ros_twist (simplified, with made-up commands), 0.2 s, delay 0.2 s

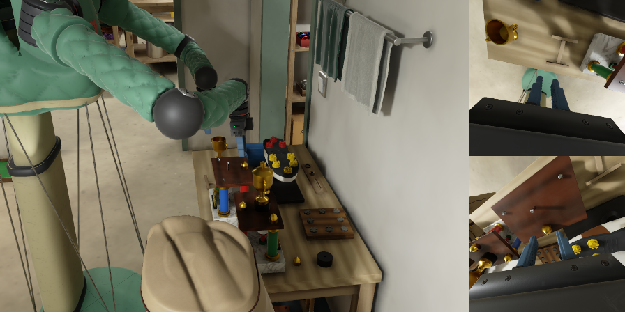R 638 -166 237, 10 -13 -99, 19 98 -11, 38. L 517 66 212, 0 0 -100, 9 -100 0, 18. Base. Camera 549 -1619 980, 4 88 -46, 100 -4 0

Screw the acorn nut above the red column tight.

right_twist: {linear: {x: 0.009, y: -0.015, z: 0.006}, angular: {x: 0.20, y: 0.11, z: 0.42}}
right_gripper: {position: 0.038}
left_twist: {linear: {x: 0.000, y: -0.002, z: 0.000}, angular: {x: 0.00, y: 0.00, z: 0.00}}
left_gripper: {position: 0.018}
cmd_vel: {linear: {x: 0.000, y: 0.000}, angular: {z: 0.00}}
